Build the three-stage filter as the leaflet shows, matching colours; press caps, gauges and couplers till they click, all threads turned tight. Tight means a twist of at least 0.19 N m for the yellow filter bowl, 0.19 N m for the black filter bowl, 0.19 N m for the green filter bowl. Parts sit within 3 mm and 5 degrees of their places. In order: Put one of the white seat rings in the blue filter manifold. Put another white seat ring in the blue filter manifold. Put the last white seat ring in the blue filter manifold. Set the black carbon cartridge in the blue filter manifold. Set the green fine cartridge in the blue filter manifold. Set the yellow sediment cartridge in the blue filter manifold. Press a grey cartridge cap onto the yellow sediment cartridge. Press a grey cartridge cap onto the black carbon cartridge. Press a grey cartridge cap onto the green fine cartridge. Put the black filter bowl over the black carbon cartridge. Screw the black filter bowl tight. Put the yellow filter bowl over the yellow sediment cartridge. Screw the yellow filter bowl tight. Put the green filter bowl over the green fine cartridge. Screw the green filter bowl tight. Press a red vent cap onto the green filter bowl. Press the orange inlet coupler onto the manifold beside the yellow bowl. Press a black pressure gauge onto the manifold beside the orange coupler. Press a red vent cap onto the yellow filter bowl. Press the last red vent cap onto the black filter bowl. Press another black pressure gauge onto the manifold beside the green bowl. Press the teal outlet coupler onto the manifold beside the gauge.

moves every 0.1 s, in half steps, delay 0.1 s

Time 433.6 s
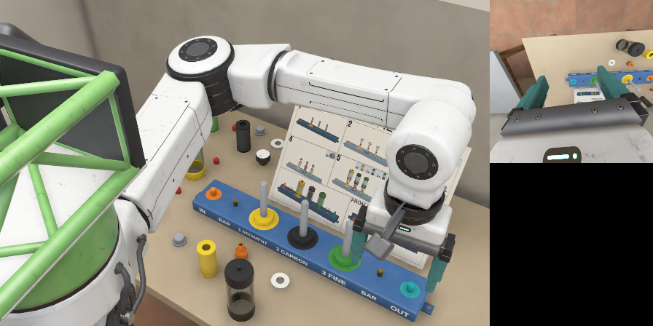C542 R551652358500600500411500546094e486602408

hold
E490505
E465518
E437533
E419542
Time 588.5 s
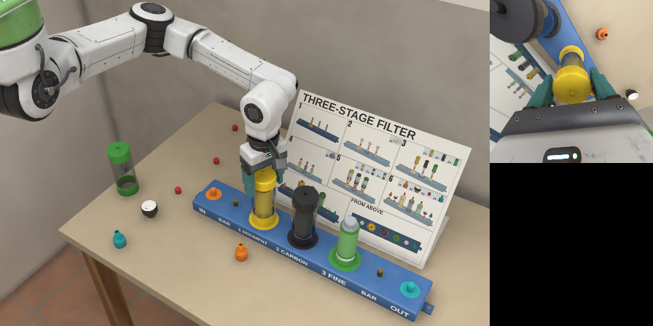C542 R508713462500600500421500439068e446638514

hold
hold
hold
R500500500500526500500
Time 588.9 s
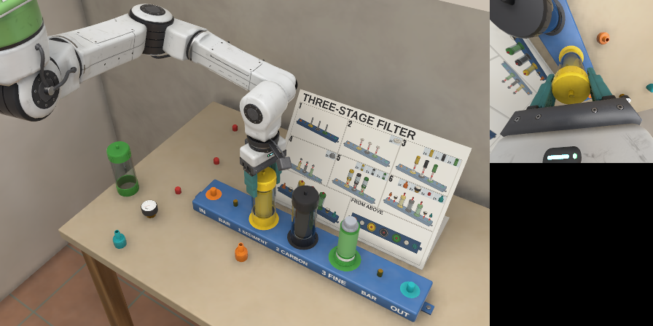C542 R508713462500600500422500438059e446638514

R500500500500568500500e506484500
R500500500500600500500
R500500500500612500500e508476501
R500500500500614500500
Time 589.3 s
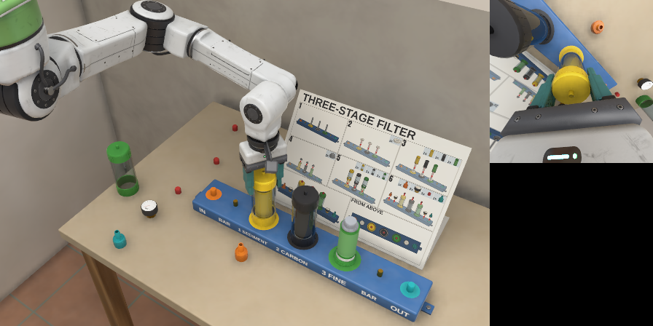C542 R508713462500600500401500486059e447634514

R500500500500612500500e506482500
R500500500500612500500e507482499
R500500500500614500500
R500500500500614500500e507482499
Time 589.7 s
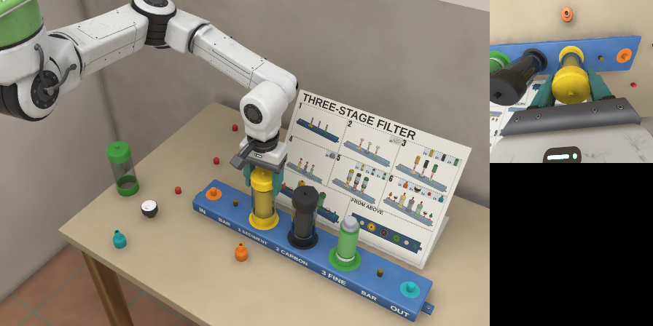C542 R508713462500600500423500563059e449631514

R500500500500612500500
R500500500500612500500e506480500
R500500500500614500500
R500500500500614500500e504486499
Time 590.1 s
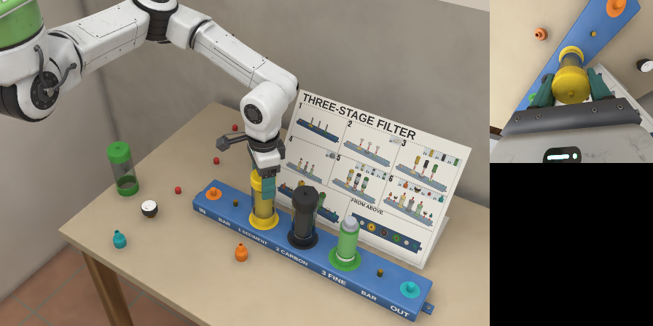C542 R508713462500600500494500600059e450627514

R500500500499614498500
R500500500499612498500e504484499
R500500500500612500500
R500500500500612500500
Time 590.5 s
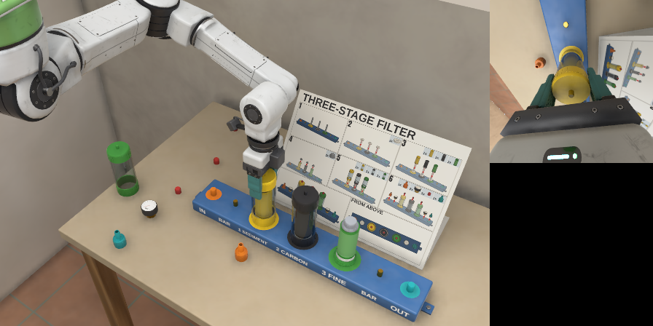C542 R508713461500600500570500572059e451624513

R500500500500614500500e500494500
R500500500500614500500e506484498
R500500500500614500500
R500500500500612500500e502492499
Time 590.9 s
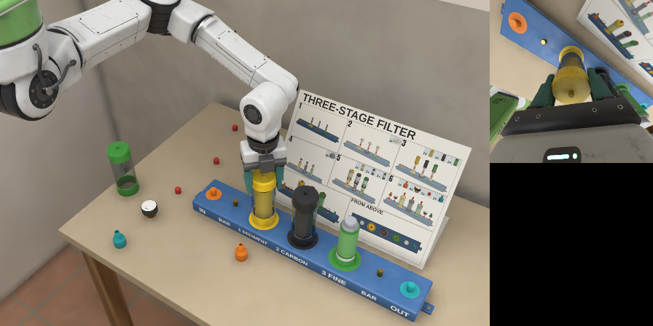C542 R508713461500600500600500497059e452623513

R500500500500612500500
R501500502500614500500e504490499
R501500502500614500500
R501500502500612500500e503490500
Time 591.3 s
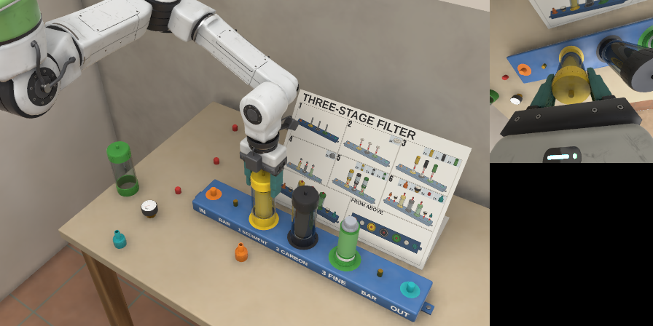C542 R508713461500600500565500424059e453621513

R500500500500612500500
R500500500500614500500e502492499
R500500500500614500500
R500500500500588500500
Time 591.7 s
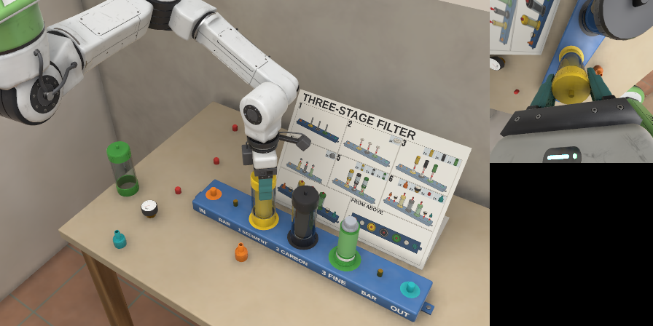C542 R508713462500600500488500401059e453620512

R501500502500544500500
hold
hold
hold
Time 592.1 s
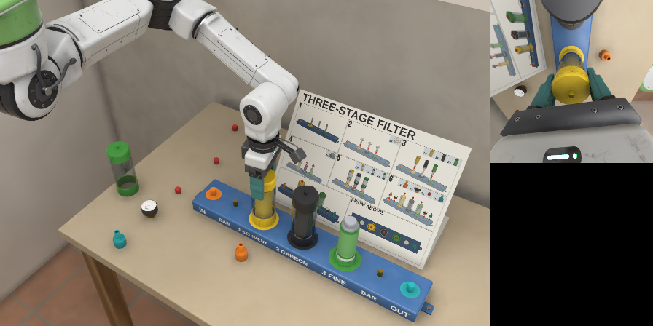C542 R508713462500600500459500409059e453620513

R500498500500500500510
R500498500500500500509
hold
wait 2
R500500500
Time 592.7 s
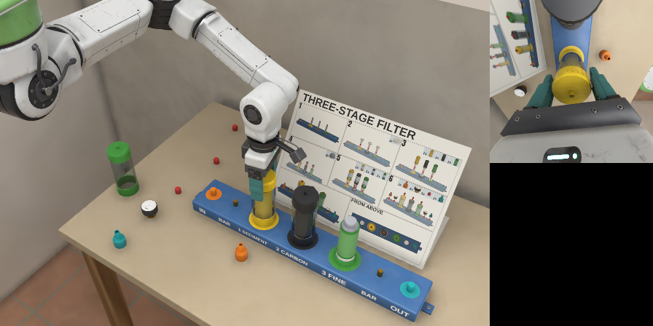C542 R508713462500600500459500409068e453620513

R500500500500476500500
R500500500500434500500e498500501
R500500500500402500500e498500501
R500500500500392500500e500502500
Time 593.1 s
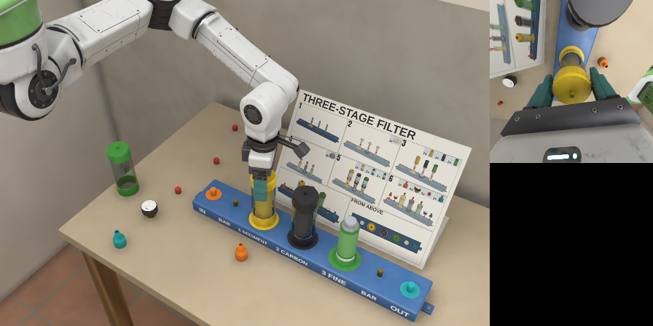C542 R508713462500600500499500400068e453620513

R500498500500392500500
R499498498500392500500e498502501
R499500498500392500500
R500500500500392500500
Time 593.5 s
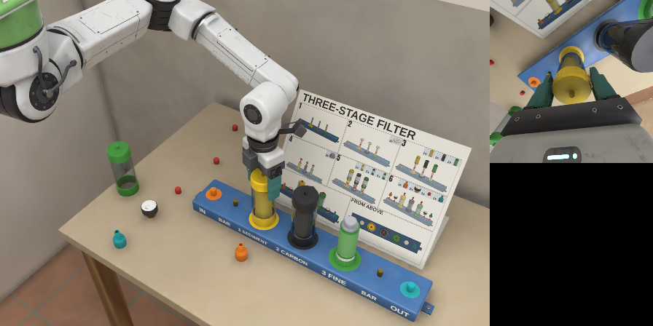C542 R508713462500600500571500429068e452621513

R500498500500392500500e494508502
R500500500500392500500e500500500
R500500500500416500487
R500500500500458500500
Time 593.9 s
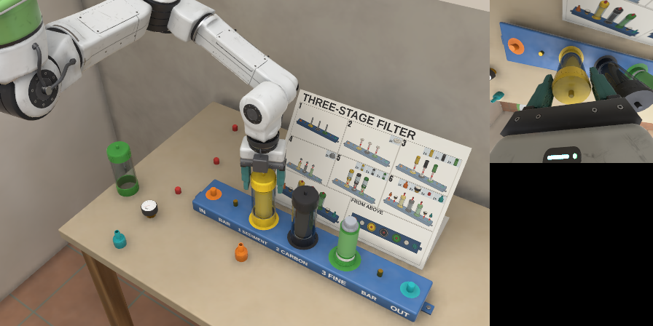C542 R508714462500600500600500495068e452623513

R500496500500488500500
hold
hold
hold
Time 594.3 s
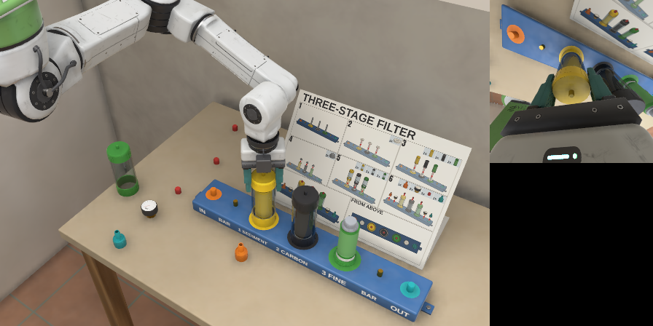C542 R508713462500600500600500500059e452623513

R500500500500526500500
R500502500500570500500
R500502500500602500500e506490498
R500502500500614500500
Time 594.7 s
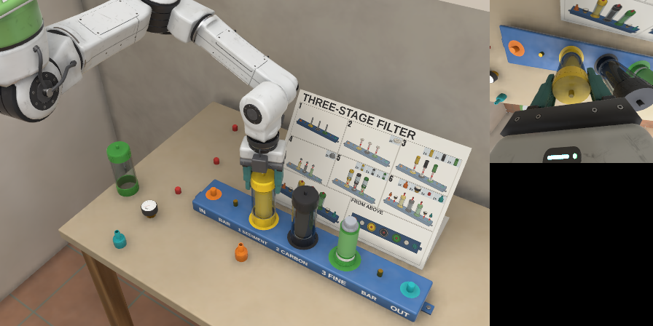C542 R508713462500600499591500458059e452622513

R500502500502616499500e505492496
R500502500502616499500
R500502500500608500500e504492499
R500502500500598500500
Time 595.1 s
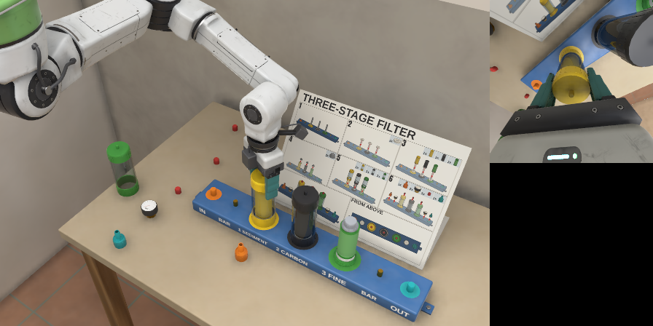C542 R508713462500600500531500405059e453621513

R500502500500578500500
R500500500500552500500e502494499
R500500500500530500500
hold
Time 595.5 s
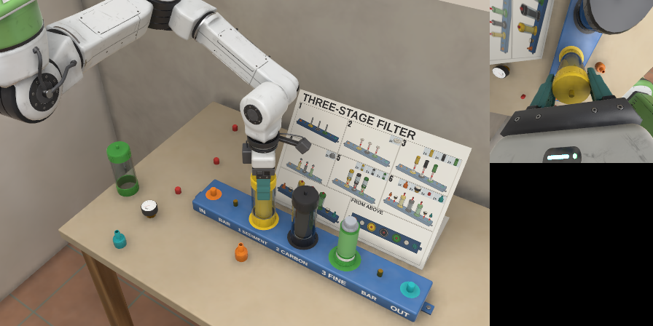C542 R508713461500600500494500400059e453620512

hold
hold
hold
R500500500500510500515
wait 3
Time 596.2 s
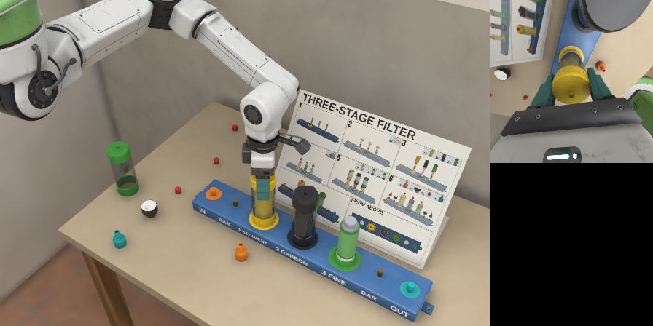C542 R508713461500600500493500400059e453620512

hold
R500500500
hold
hold
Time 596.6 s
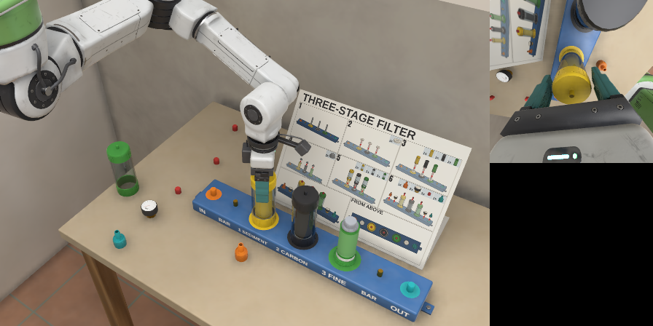C542 R508714462500600500489500401074e453620512

hold
R500480500
R500458500
R497440500
